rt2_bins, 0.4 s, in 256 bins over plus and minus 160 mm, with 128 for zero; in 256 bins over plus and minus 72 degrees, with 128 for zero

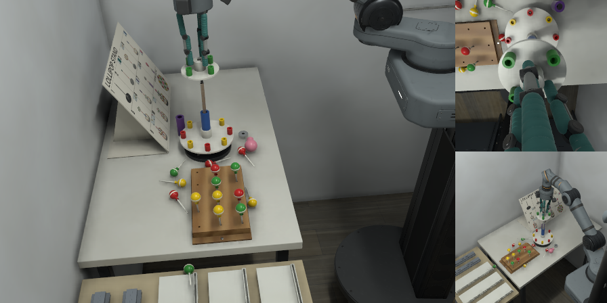R 667 -47 311, -3 8 -100, 71 -70 -8, 33. Base. Camera 512 1086 906, 6 -77 -63, -100 -4 -4

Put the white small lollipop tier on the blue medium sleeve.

0 128 128 118 128 128 128 208 128 128 128
